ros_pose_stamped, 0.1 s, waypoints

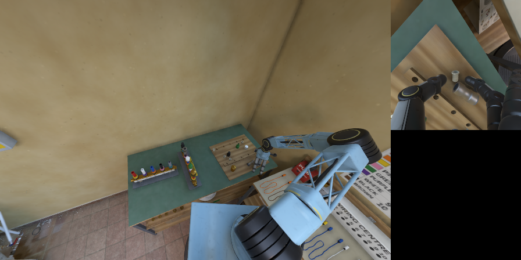R 651 -321 53, 2 0 -100, -95 30 -2, 40, tips 0 -33 176, 30 122 159, 0 31 178, -30 124 157. Base. Head 3 47. Camera 19 207 1103, 68 4 -73, 5 -100 0
pose: {position: {x: 0.6509, y: -0.3208, z: 0.0526}, orientation: {x: -0.591, y: 0.806, z: -0.008, w: 0.007}}
gripper: {position: 0.0402}
thumb: {thumb_x: 0.0000, thumb_y: -0.0330, thumb_z: 0.1759}
index: {index_x: 0.0303, index_y: 0.1224, index_z: 0.1591}
middle: {middle_x: 0.0000, middle_y: 0.0305, middle_z: 0.1783}
ring: {ring_x: -0.0303, ring_y: 0.1245, ring_z: 0.1571}
base: {forward: 0.0000, left: 0.0000, turn_left: 0.000}
head: {pan: 0.054, tilt: 0.820}

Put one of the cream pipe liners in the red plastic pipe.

pose: {position: {x: 0.6522, y: -0.3209, z: 0.0320}, orientation: {x: -0.596, y: 0.803, z: -0.009, w: 0.007}}
gripper: {position: 0.0305}
thumb: {thumb_x: 0.0000, thumb_y: -0.0272, thumb_z: 0.1748}
index: {index_x: 0.0303, index_y: 0.1232, index_z: 0.1583}
middle: {middle_x: 0.0000, middle_y: 0.0223, middle_z: 0.1763}
ring: {ring_x: -0.0303, ring_y: 0.1225, ring_z: 0.1591}
base: {forward: 0.0000, left: 0.0000, turn_left: 0.001}
head: {pan: 0.048, tilt: 0.821}
